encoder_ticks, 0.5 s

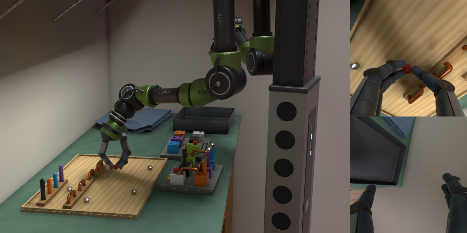R joints 51 -17 131 0 -106 -1, 319 -512 1095, 48 -57 -67, 43 -51 74, 126, tips 0 -75 146, 12 74 147, -12 74 147. L joints -4 -11 93 -37 -62 -115, 423 253 880, -1 1 -100, 65 76 0, 11, tips 0 14 145, 12 -14 146, -12 -14 146. Torso joints 821. Base. Camera -454 1718 1481, 39 -88 -25, -91 -41 0
2629,1859,3534,2052,843,2036,126,0,-75,146,12,74,147,-12,74,147,1997,1922,3108,1631,1346,745,11,0,14,145,12,-14,146,-12,-14,146,821,0,0,2048

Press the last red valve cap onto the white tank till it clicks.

2629,1859,3533,2052,843,2036,126,0,-75,146,12,74,147,-12,74,147,1657,2010,3069,1605,1111,978,0,0,7,142,12,-9,144,-12,-8,144,821,0,0,2048
